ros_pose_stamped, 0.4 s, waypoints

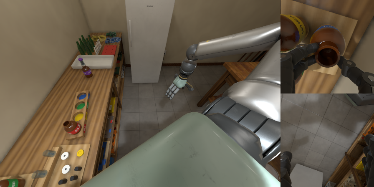R 361 -501 1098, 0 -1 -100, 0 100 -1, 126, tips 0 -75 145, 23 74 147, 0 74 147, -23 74 147. L 362 747 1023, 0 0 -100, 25 97 0, 31, tips 0 25 145, 23 -23 146, 0 -24 146, -23 -100 131. Base. Camera 118 -37 1656, 52 -32 -79, -52 -85 0
right_pose: {position: {x: 0.3607, y: -0.5011, z: 1.0978}, orientation: {x: 0.000, y: -1.000, z: 0.006, w: 0.001}}
right_gripper: {position: 0.1261}
right_thumb: {thumb_x: 0.0000, thumb_y: -0.0753, thumb_z: 0.1451}
right_index: {index_x: 0.0230, index_y: 0.0736, index_z: 0.1467}
right_middle: {middle_x: 0.0000, middle_y: 0.0736, middle_z: 0.1467}
right_ring: {ring_x: -0.0230, ring_y: 0.0736, ring_z: 0.1467}
left_pose: {position: {x: 0.3617, y: 0.7472, z: 1.0225}, orientation: {x: -0.125, y: -0.992, z: -0.001, w: 0.002}}
left_gripper: {position: 0.0309}
left_thumb: {thumb_x: 0.0000, thumb_y: 0.0249, thumb_z: 0.1446}
left_index: {index_x: 0.0230, index_y: -0.0234, index_z: 0.1464}
left_middle: {middle_x: 0.0000, middle_y: -0.0237, middle_z: 0.1463}
left_ring: {ring_x: -0.0230, ring_y: -0.0997, ring_z: 0.1314}
base: {forward: 0.0000, left: 0.0000, turn_left: 0.000}

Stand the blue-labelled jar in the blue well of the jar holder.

right_pose: {position: {x: 0.3603, y: -0.5011, z: 1.0982}, orientation: {x: 0.000, y: -1.000, z: 0.006, w: 0.001}}
left_pose: {position: {x: 0.3914, y: 0.7340, z: 1.0939}, orientation: {x: -0.126, y: -0.992, z: -0.001, w: 0.001}}
left_gripper: {position: 0.0142}
left_thumb: {thumb_x: 0.0000, thumb_y: -0.0177, thumb_z: 0.1189}
left_index: {index_x: 0.0230, index_y: 0.0136, index_z: 0.1283}
left_middle: {middle_x: 0.0000, middle_y: 0.0124, middle_z: 0.1292}
left_ring: {ring_x: -0.0230, ring_y: -0.0894, ring_z: 0.1393}
base: {forward: 0.0000, left: 0.0001, turn_left: 0.000}
